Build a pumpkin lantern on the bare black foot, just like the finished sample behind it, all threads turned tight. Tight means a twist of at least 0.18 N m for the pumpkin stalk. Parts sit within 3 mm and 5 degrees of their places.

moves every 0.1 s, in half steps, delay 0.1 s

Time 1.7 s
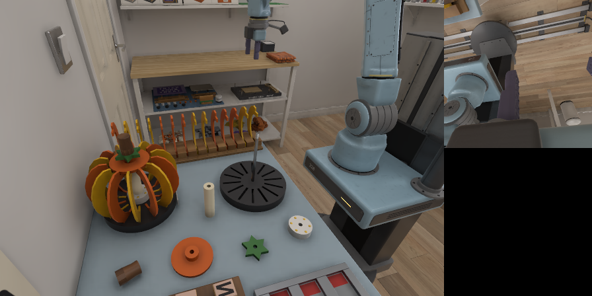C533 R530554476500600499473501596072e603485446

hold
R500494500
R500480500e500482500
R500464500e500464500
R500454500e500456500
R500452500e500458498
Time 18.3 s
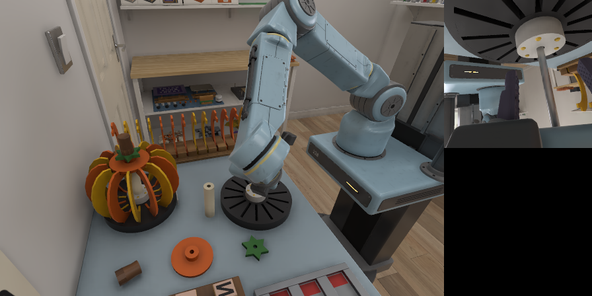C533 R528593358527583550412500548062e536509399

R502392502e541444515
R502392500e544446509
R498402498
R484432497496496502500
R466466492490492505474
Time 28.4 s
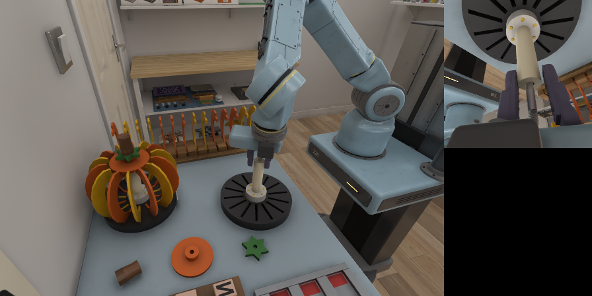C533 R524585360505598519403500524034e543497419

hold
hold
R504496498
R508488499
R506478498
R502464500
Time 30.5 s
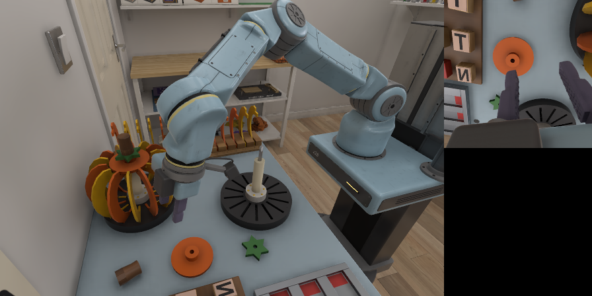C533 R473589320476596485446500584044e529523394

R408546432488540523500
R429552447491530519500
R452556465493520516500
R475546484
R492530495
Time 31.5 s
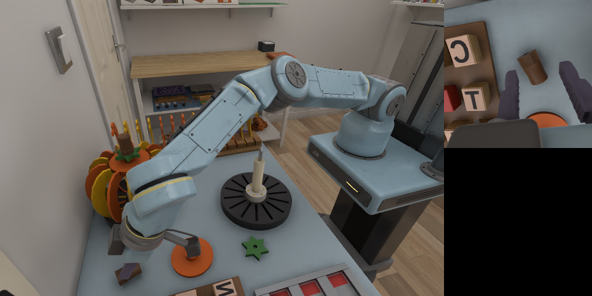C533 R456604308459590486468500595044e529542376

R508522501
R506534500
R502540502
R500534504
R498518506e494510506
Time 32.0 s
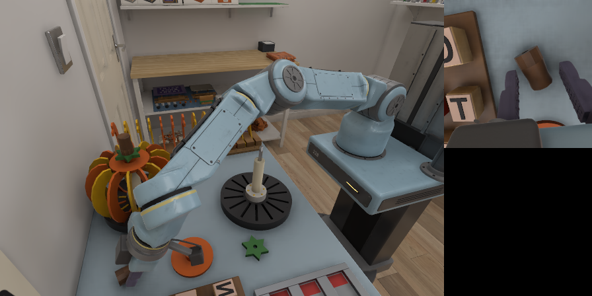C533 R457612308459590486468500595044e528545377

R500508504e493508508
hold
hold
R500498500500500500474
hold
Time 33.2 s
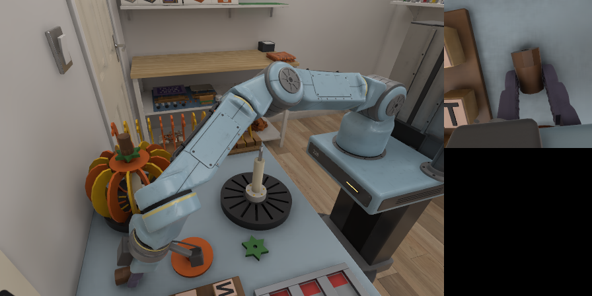C533 R457613309459590486468500595026e527546378

R500460502500498500500
R506426504502492494500
R511406511507484486500
R521420519511470479500
R528452526516458471500
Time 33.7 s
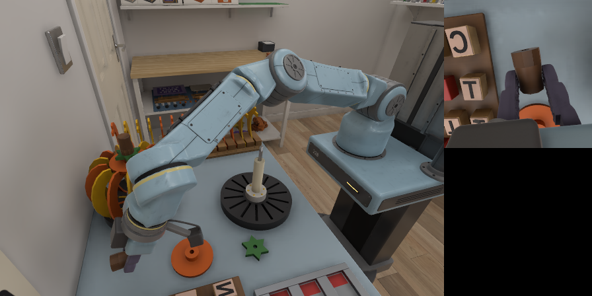C533 R459596310466593485459499591026e529537380

R530478528518454469500
R532494528522452471500
R530510530526452474500
R528516532528454476500
R528514534530454478500
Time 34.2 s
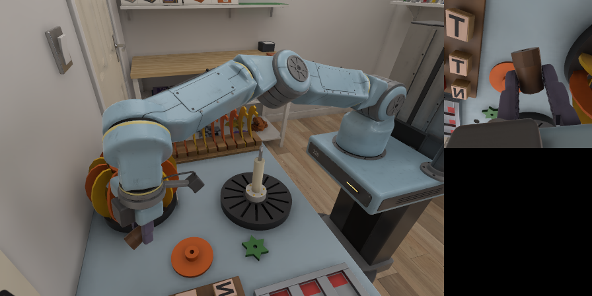C533 R466593318494600494427499569026e529541375

R528512534531454480500
R530514534535450482500
R533514542543440485500
R529512548549438489500
R523510546547444493500
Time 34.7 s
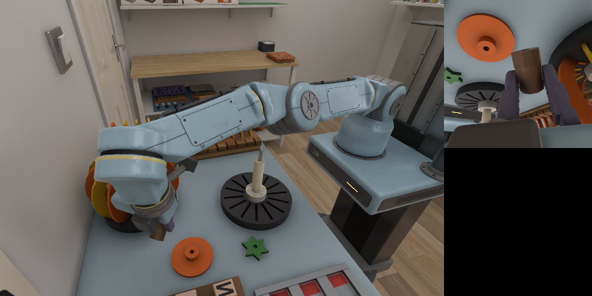C533 R474596329506595532402499522026e534547365

R522510536540448497500
R520508535538450503500
R518508535540450509500e515442511
R516508533539448511500e515448509
R516508533539448515500
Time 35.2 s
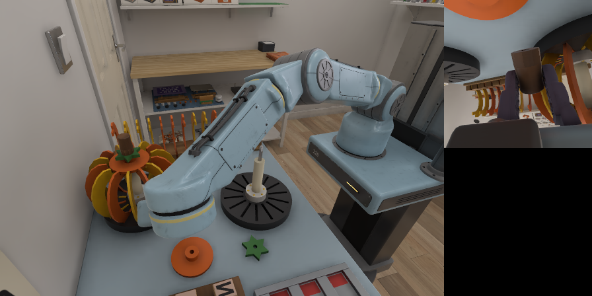C533 R480599339481575563404499472026e538532367

R518506533539448519500
R518510529535448520500
R516518525531452522500
R513528519521464517500
R505536508509482509500e496514494
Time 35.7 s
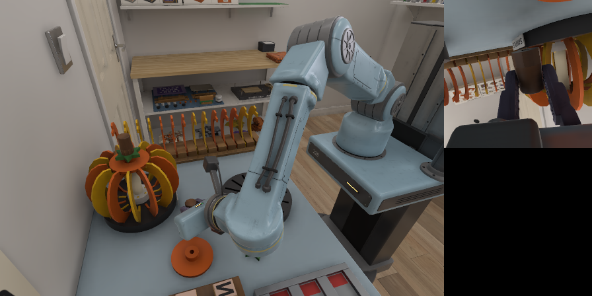C533 R484602347442549565425499434026e543522367

R500532504504496502500e490522495
R500516502e494512498
R502502498500500500500
hold
hold
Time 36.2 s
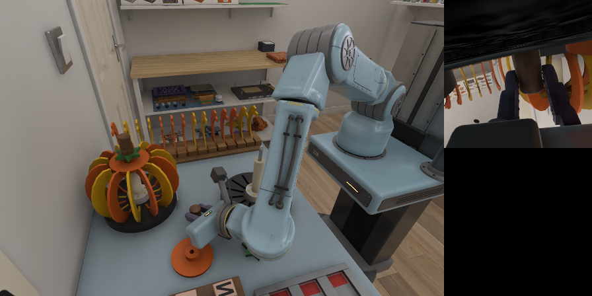C533 R485607348435543562431500428026e543525365

R500502500
R500506500
R500510500
R500510500
R500500500
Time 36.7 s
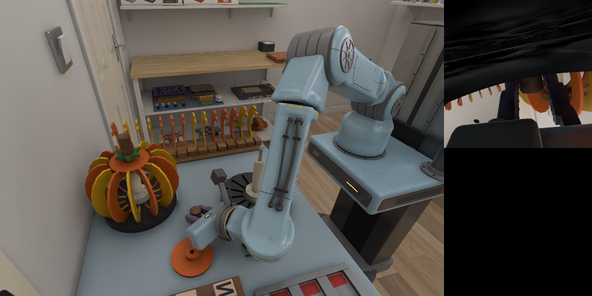C533 R485609348435543563431500428026e543526365

hold
hold
hold
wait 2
R500500500500500500512
hold
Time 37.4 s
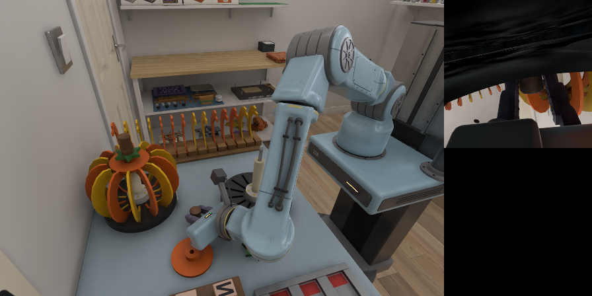C533 R485609348435543562431500428028e543526365

hold
hold
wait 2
R504494504
R506488506
R504472504
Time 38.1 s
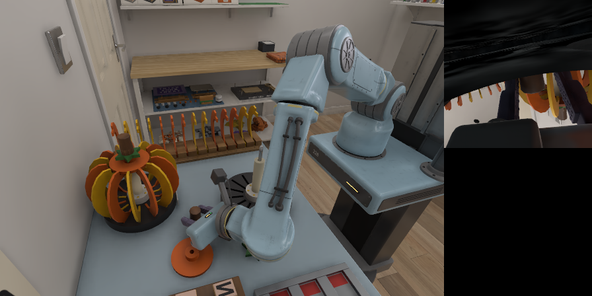C533 R485608349435543562431500428038e543524366

R504456500498500498500
R512450495492506493500
R525456488485512485514
R544476477472522474500
R562494470458530465500e483480545
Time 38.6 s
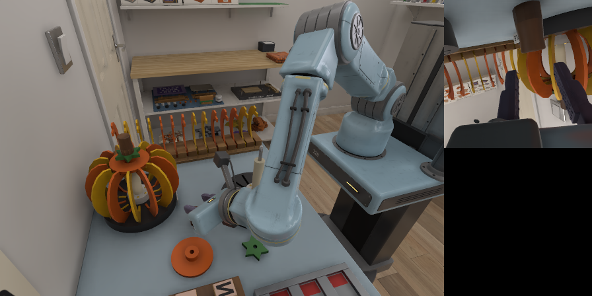C533 R490597347443554562426500433042e545515371

R573504461448534463500
R577504457442538462500
R579502453438540466500
R577502453436538470500
R573504455437536476500e465500582
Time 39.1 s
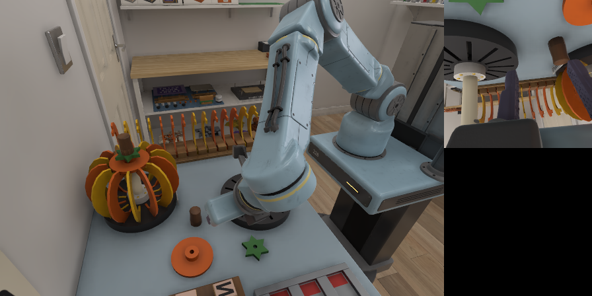C533 R510597335484592535408499461052e539511388

R563514458443534482500e463512574
R544540469461524487500e467526546
R525560482476514492500e471536518
R511554491e480532505
R502532500
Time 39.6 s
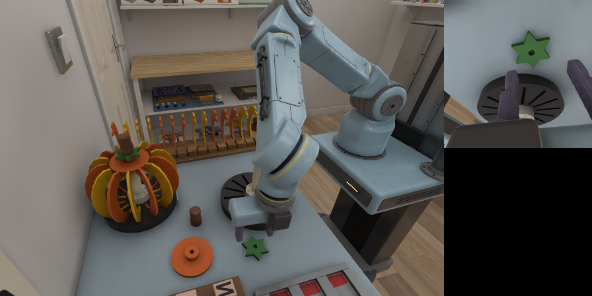C533 R522604327500600501402500482052e532515398

R502516500
hold
R500500500
hold
R500502500
R504512504
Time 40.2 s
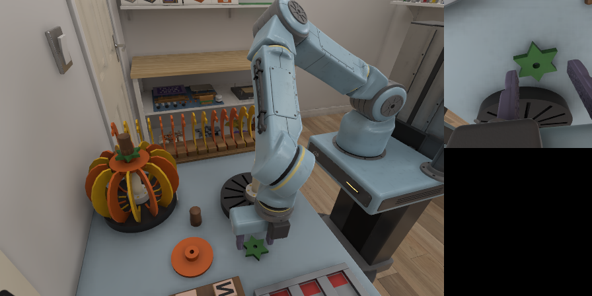C533 R523609327500600500402500483052e531518398

R505522508500498500500
R500524506
R496520502
R496512500
hold
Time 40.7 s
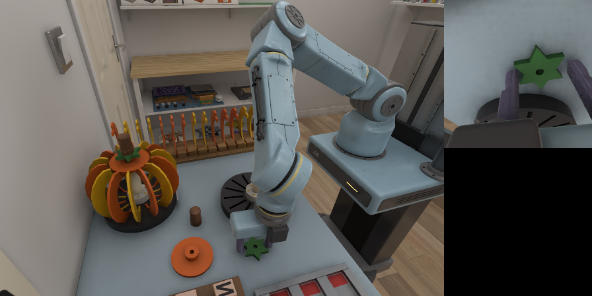C533 R523613328500600500402500482052e529520397

hold
R500500500500500500483
hold
hold
hold
hold
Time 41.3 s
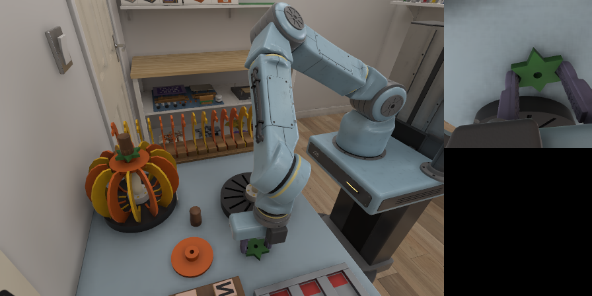C533 R523614328500600500402500482042e529520397

hold
hold
R500500500500500500490
hold
hold
hold
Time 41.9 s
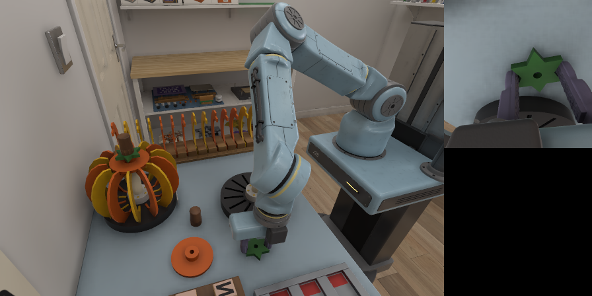C533 R523614328500600500402500482042e529520397

hold
R500482500
R498456500500498500500
R494422500500488500500e517462519
R488402501500476500500e516460527
R474420504500456500500e506480526
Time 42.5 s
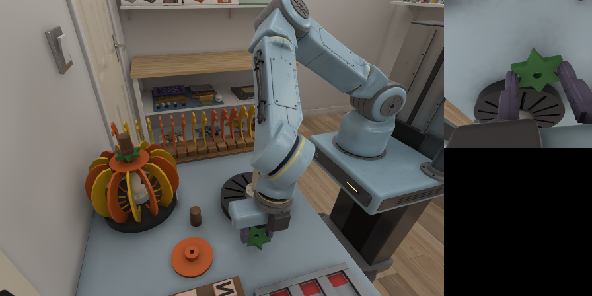C533 R521599328500600500404500473042e532513401

R462450503500436500500e497500518
R454490503500422500500e485520509
R452522505500416500500e478534503
R458562505502430500500e470550496
R470590502502452500500e468562492
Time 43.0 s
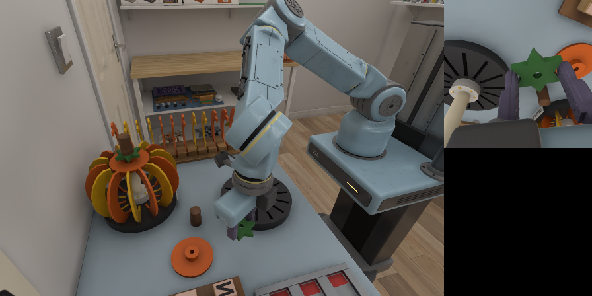C533 R510599329500600500441500419042e528519403

R486586501500472500500
R496560500
R500528500
R500512500
hold
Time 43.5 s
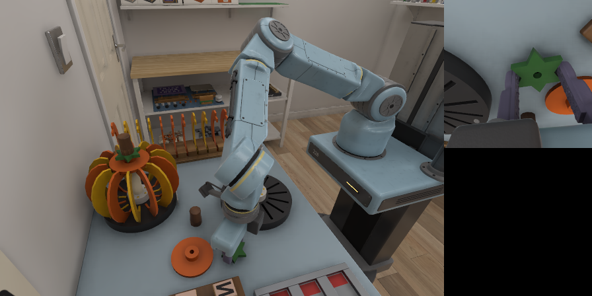C533 R508613329500600500451500413042e524528402

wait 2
R500502500
R500508500
R500510500
R500510500500498500500
R500500500500500500500
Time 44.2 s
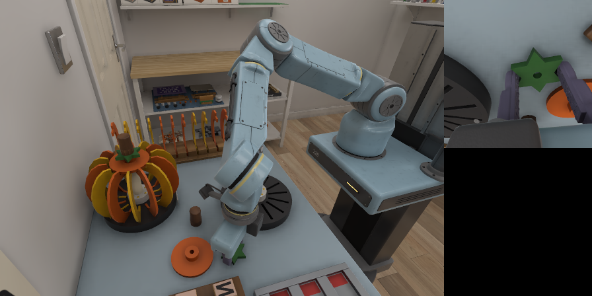C533 R508614329500600500451500413042e524529402

hold
hold
hold
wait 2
R500500500500498500510
R500500500500498500508
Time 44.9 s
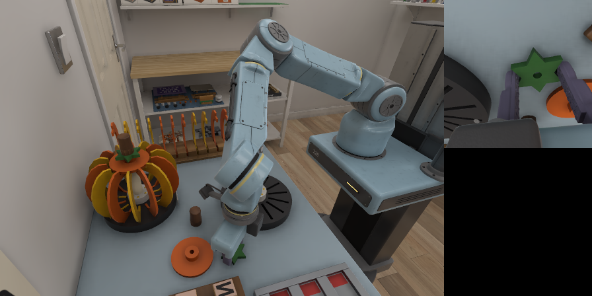C533 R508614329500600500451500413042e524528402

hold
hold
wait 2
R502494502
R504488506
R502476504
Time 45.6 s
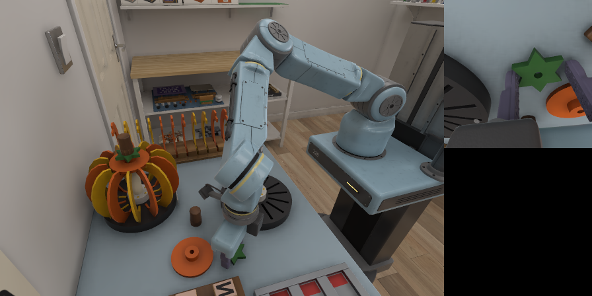C533 R508613330500600500452500412050e525527402

R500462502
R502432502500502500500
R501404508e525446518
R504392524500506500500e530436534
R507394547502510502466e535430548
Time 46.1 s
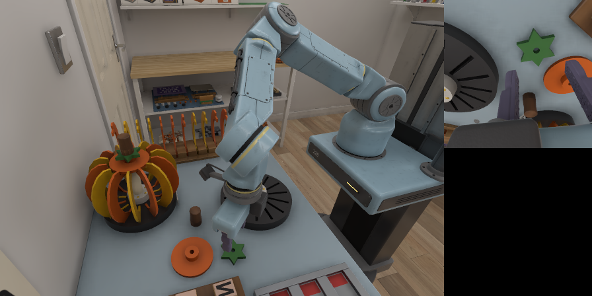C533 R508596331500600500451500413050e530515407

R513414573502516502500
R516434595502522502500
R517456613504524502500
R518474619504526502500e548448591
R518482619504526504500e552456590
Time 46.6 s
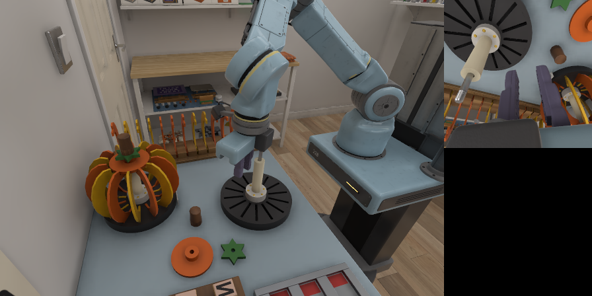C533 R512577352497600502438500422016e540500424

R518482621504526504500
R520482622504526502500
R518482623504528502500
R518482621504526502500e576464567
R520482620506526502500e576470561
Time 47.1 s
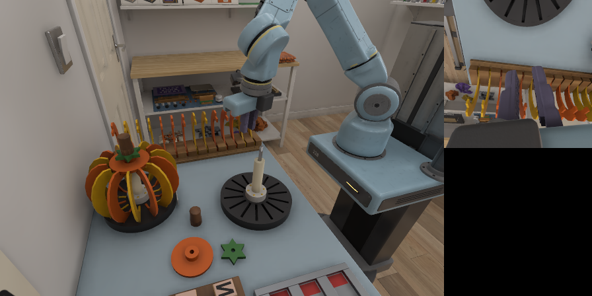C533 R517572385495600506420499440016e558487446

R520482622506526502500
R520482622506526500500
R520482620504526500500
R518488617504526502500e574484533
R516514597504520500500
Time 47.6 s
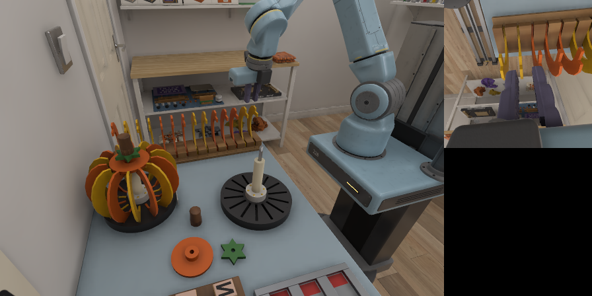C533 R523567418495599511408500462016e581480459

R509540571504514500500
R505548538504508500500
R503538512
R500524500
hold
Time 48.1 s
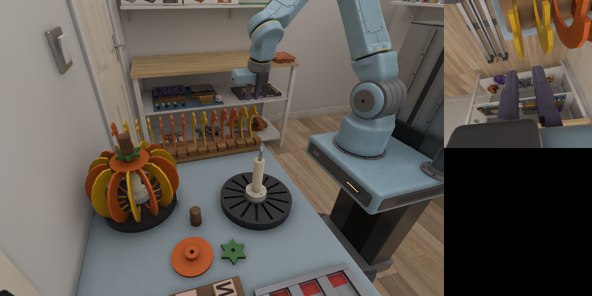C533 R526576434496599514404500473016e584481465

hold
hold
R502520502
R502540504
R498544502
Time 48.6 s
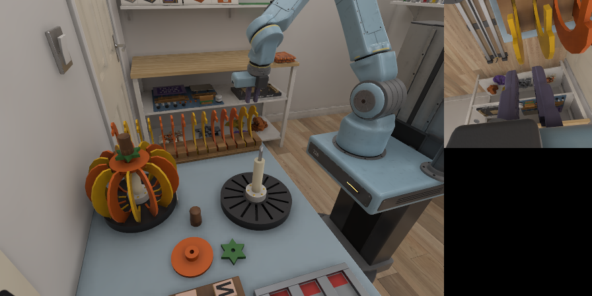C533 R526579434496599515404500473016e582482466

R494536498
R494520498
hold
hold
R500500500500500500484
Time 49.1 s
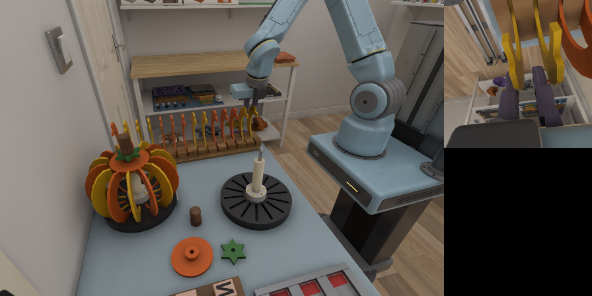C533 R525586434496599514404500473016e577485467

hold
hold
hold
hold
hold
